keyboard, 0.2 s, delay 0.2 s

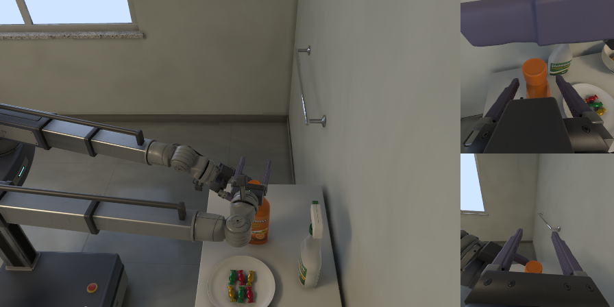R 46 742 792, 22 1 97, 97 0 -22, 62. L 43 862 775, 84 51 -16, -19 0 -98, 80. Camera 1065, -2 66 75, 100 3 0

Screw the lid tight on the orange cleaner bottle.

R> f20 w1 L> f21 w1
